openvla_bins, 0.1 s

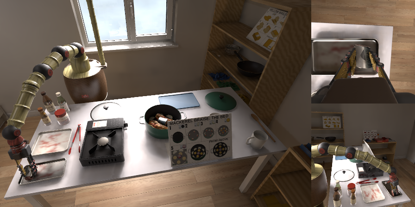R -763 416 1055, 8 93 36, -96 16 -21, 42. Base. Camera 1022, -1 -77 -63

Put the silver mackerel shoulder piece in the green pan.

128 127 127 128 128 128 76 128 128 128
